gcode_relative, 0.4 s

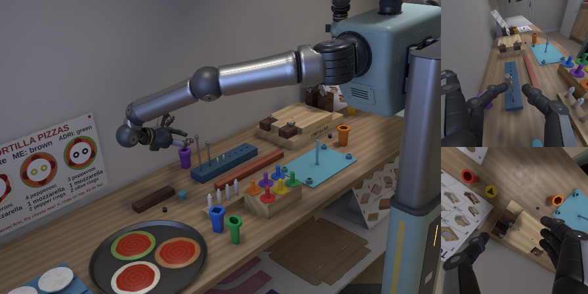R 474 -352 321, 0 0 -100, -64 77 0, 90, tips 0 -54 145, 23 53 146, 0 53 146, -23 53 147. L 556 413 210, -3 -92 -38, -97 12 -21, 23, tips 0 22 145, 23 -99 133, 0 -19 147, -23 -103 129. Base. Camera -667 1262 949, 68 -56 -47, -66 -74 -8

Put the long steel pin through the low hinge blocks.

T1 G91 G1 X-0.3 Y0.7 Z0.3
T2 G91 G1 X19.0 Y-18.8 Z-60.9 A-0.8 B10.0 C8.9 S23.9
T2 M100 (index) 0.0 -0.2 0.3
